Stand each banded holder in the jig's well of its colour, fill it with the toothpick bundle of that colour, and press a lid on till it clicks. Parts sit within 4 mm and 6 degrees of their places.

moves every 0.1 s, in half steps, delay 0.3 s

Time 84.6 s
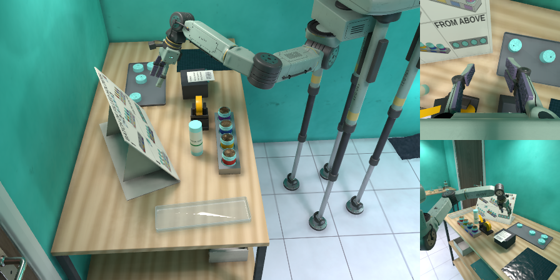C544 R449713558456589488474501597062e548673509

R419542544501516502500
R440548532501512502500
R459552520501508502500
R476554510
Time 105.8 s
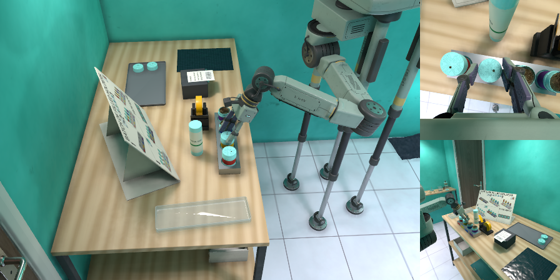C544 R519731496455589490478500598048e632703485

R500496500
R500486500
R500468500
R500440500
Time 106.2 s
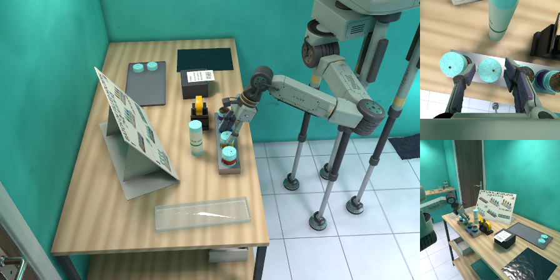C544 R519731496457590490478500598059e631702484

R497416504500500500503
R486404522500504500500
R474410542500506500500
R459438570500510500500
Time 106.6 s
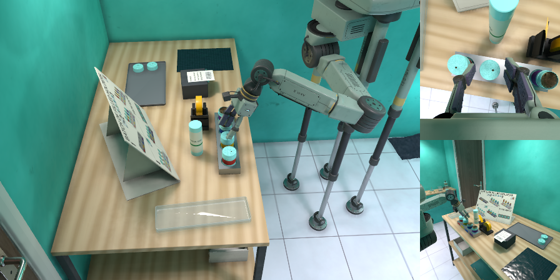C544 R519724496457590490478500597059e630698484

R447468587500514500500
R441492596500516500500e414480498
R440500599500516500500
R441502598500516500500
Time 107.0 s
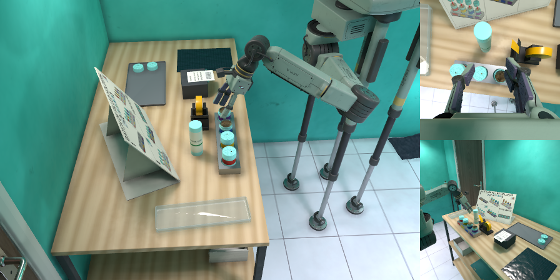C544 R513706507456590492483500599062e620686482

R440500599500516500500
R440502599501516502500
R440502599501516502500
R442504600501516502500
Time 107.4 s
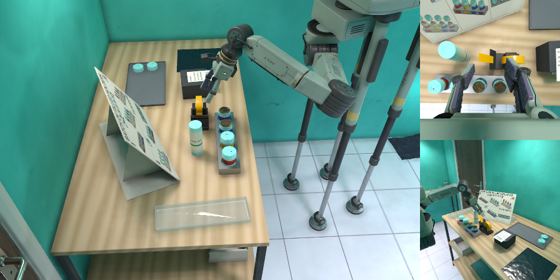C544 R500706526456590497494500600062e602681483

R441504596500516500500
R441508598500516500500
R441508598501516502500e410500544
R440510599501516502500
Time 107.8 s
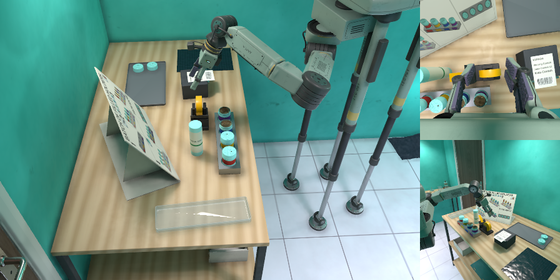C544 R488706547456590502505500600062e582676487

R440512599501516502500
R441512596500516500500
R442514595500516500500
R441516598501516502500
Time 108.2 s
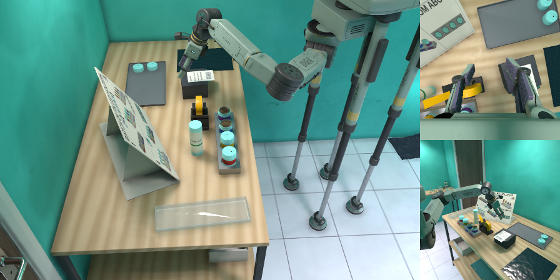C544 R475708566457590507516500599062e563675496

R441518598501516502500
R442518595501516502500
R442520595501516502500
R441522594501514502500
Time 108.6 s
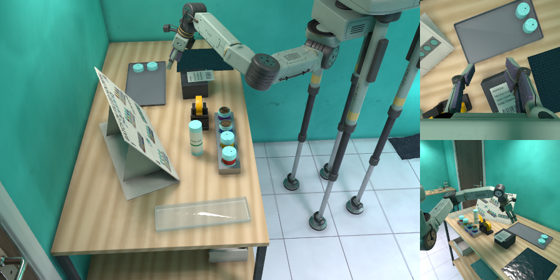C544 R462711586458590512527500596062e547675510

R441522596501516502500
R441522594501516502500
R441522596501516502500
R444530590501514502500
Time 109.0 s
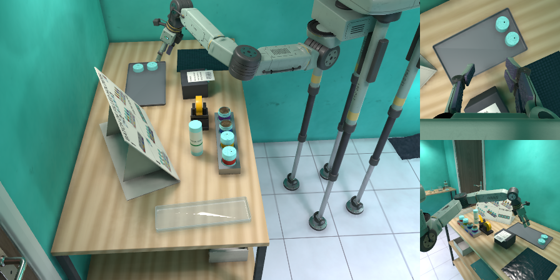C544 R450715606460590516538500593062e533676526

R448536584501514502500
R462544559501512502500
R475548539
R484552521
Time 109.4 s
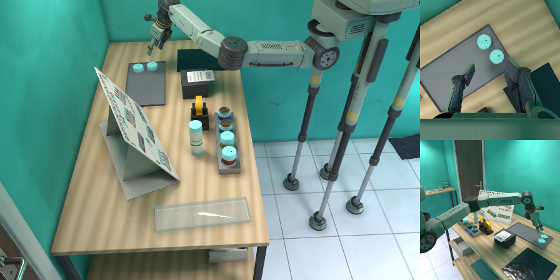C544 R438721625462590521548499588062e524679546

R488552512
R494546505
R498536501
R500520500
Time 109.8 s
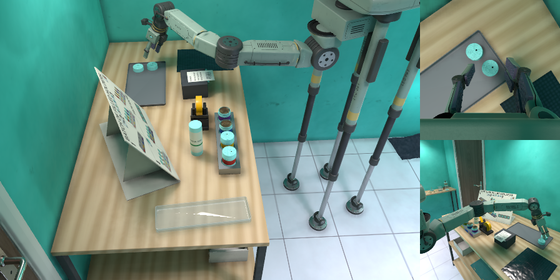C544 R433730633463590523551500586062e521685557

hold
hold
hold
hold
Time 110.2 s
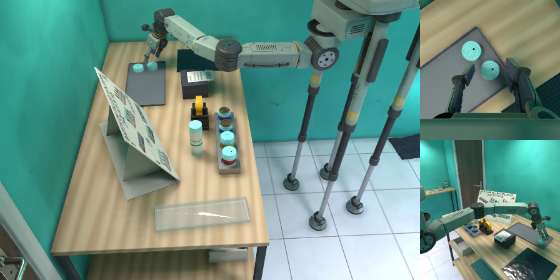C544 R432737634463590523551500586062e520688557

R500510500
R500520500
R500532500
R500534500
R502530499
R502522499500502500477
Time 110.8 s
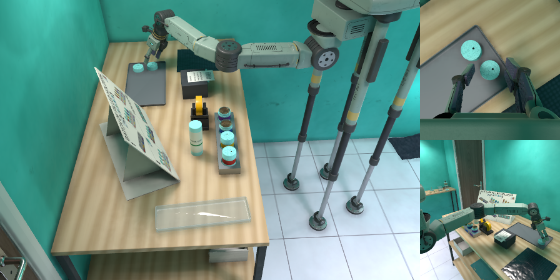C544 R433738634463590523551500586062e520689557

R500512500
R500504500
R500498500
hold
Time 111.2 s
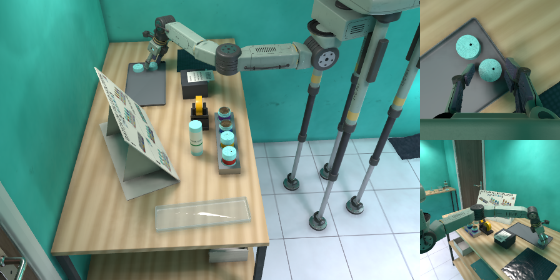C544 R433744633463590523552500586060e520692556

hold
hold
R500486500
R503468496
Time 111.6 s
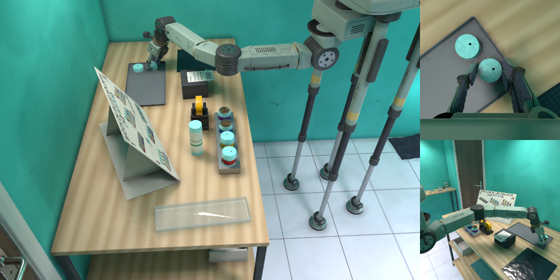C544 R433745633463590523552500585049e520693556

R514442484500496500500
R527428469500494500500e509466460
R544430445500488500500e517468431
R559444426499484498500
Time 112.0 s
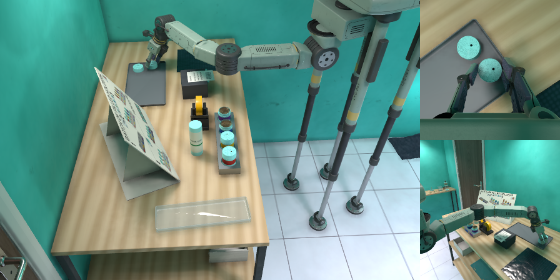C544 R433742633463590523552500585048e520691556

R565454414499482498500
R568458413499482498500
R570458412499482498500
R571462414499484498500
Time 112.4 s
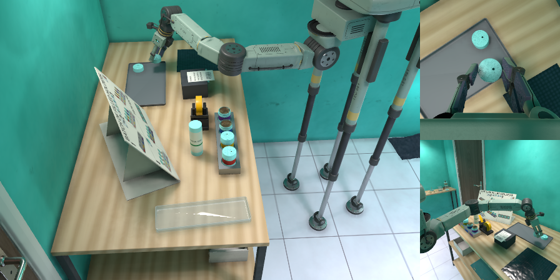C544 R439730626461590521547500588048e524684543

R569462414501484497500
R570464412500482496500
R570466412498482496500
R572468411499482498500
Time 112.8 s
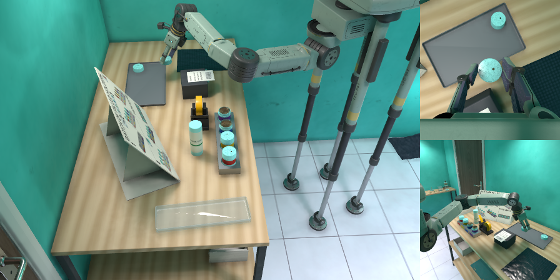C544 R456720606458589515534500594048e534678525

R571470414499482498500
R574470410499482498500e576492433
R572474411499482498500
R573478408501482497500
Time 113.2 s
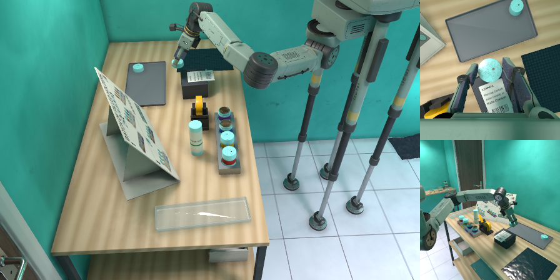C544 R468714591457590511524500597048e547674509

R571480409501482497500
R572482411499482498500
R574482410499482498500
R575484407499482498500
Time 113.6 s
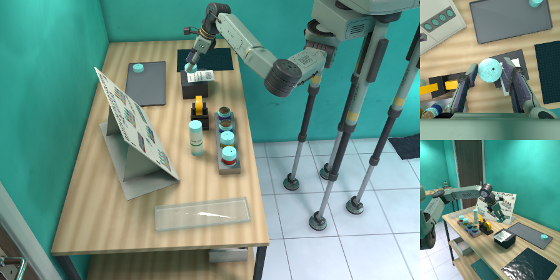C544 R486707571456589505510500599048e564672497

R573488408501482497500
R570496412499480498500e597526470
R557514430499484498500e579530479
R541532448499488498500
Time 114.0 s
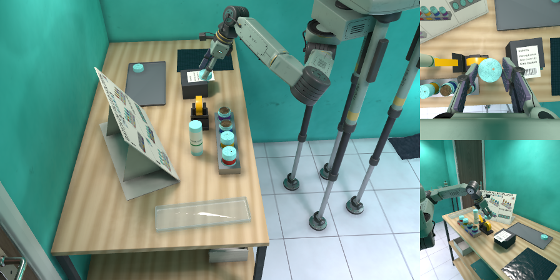C544 R501703554455590499498500600048e584673487

R526546467
R515552481
R508554489
R504554496
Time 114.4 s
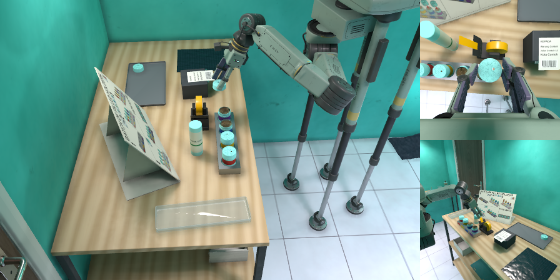C544 R513706539456590494487500599048e602679483

R502548499
R500536500
R500520500
hold
